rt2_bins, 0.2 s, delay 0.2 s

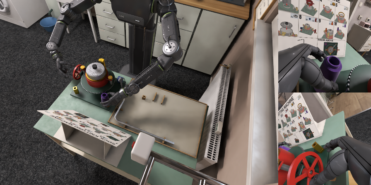R 531 -266 105, -9 95 -30, 95 0 -30, 78, tips 12 -6 104, 20 84 105, 6 85 105, -8 34 55, -18 33 50. L 624 59 99, -3 -82 -58, -100 0 4, 64, tips 13 -1 105, 20 -78 106, 5 -78 105, -8 -34 55, -18 -33 50. Base. Camera 1046 425 981, -52 -18 -83, -39 92 4

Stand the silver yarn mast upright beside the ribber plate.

0 128 128 128 128 128 128 8 128 128 128 128 128 128 128 128 128 128 128 128 128 128 128 128 137 144 128 128 128 50 128 128 128 128 128 128 128 128 128 128 128 128 128 128 128 128 128 128
